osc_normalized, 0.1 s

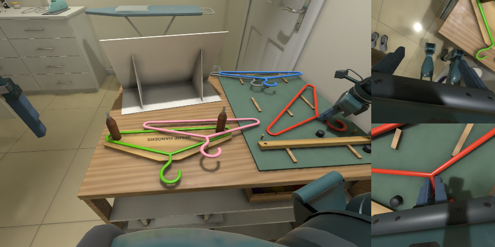R 329 -686 26, 34 9 -94, 31 -95 2, 9. L 380 165 238, 0 0 -100, 0 -100 0, 110. Base. Head -24 43. Camera 105 -33 432, 67 -30 -68, -41 -91 0

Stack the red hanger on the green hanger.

[0.000, 0.000, 0.000, 0.000, 0.000, 0.000, 0.60, 0.000, 0.000, 0.000, 0.000, 0.000, 0.000, -1.00, 0.000, 0.000, 0.000, 0.000, 0.000]
